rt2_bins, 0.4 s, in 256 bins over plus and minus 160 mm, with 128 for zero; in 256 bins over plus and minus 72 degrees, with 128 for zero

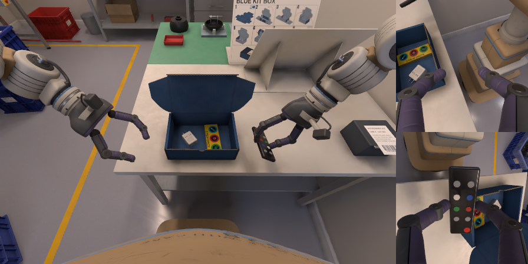R 343 -191 943, -15 48 -86, 11 87 47, 36, tips 0 -26 145, 0 27 147. L 306 150 987, -25 -70 -67, -94 34 0, 49, tips 0 33 146, 0 -33 147. Base. Head 0 54. Camera 96 0 1340, 58 0 -82, 0 -100 0

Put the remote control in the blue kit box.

0 159 189 118 101 115 138 212 128 128 128 128 128 128 128 129 128 128 128 128 155 128 128 128 128 128 128 128 128 128 128 128
